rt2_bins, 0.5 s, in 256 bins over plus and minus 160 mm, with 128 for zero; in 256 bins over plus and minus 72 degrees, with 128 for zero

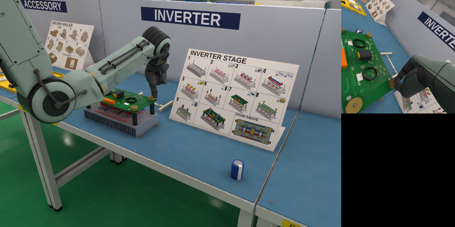R 601 6 131, 6 2 -100, 82 57 5, 0, tips 16 50 145, 22 65 148, 8 54 76, -13 51 67. Base. Camera -118 -542 517, 74 49 -46, 55 -84 0

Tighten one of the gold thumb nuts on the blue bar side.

0 125 131 127 128 129 128 197 125 82 144 120 172 144 127 127 138 128 126 138 128 128 128
